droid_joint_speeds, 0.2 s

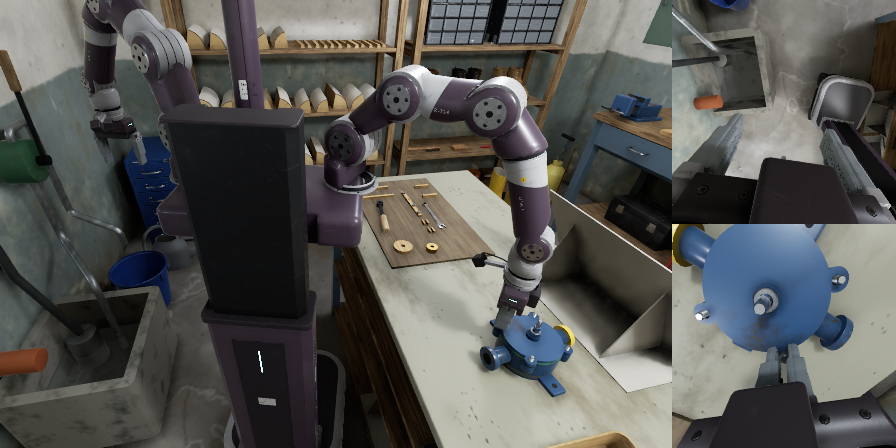R joints 117 45 32 80 -1 22 0, -127 -554 82, -1 0 -100, -90 44 0, 12. L joints 60 13 28 102 0 37 -60, 238 499 263, 0 0 -100, 0 -100 0, 94. Torso joints 805. Base. Camera -704 -206 716, 82 6 -56, 8 -100 2

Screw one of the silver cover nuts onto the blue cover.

[-0.02, -0.02, 0.02, 0.01, -0.09, -0.02, 2.36, 1.00, 0.00, 0.00, 0.00, 0.00, 0.00, 0.00, 0.00, 0.00, 0.000, 0.000, 0.000, 0.00]
